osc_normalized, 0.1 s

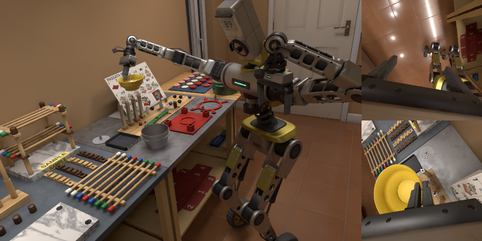R 447 -582 298, 48 26 -84, 18 -96 -20, 6. L 240 299 326, 0 0 -100, -8 -100 0, 110. Base. Camera 931 892 709, -44 -79 -43, -85 52 -10

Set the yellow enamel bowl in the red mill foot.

[-0.090, 0.109, -0.026, -0.002, 0.002, 0.160, 1.00, 0.000, 0.000, 0.000, 0.000, 0.000, 0.000, -1.00, 0.000, 0.000, 0.000]
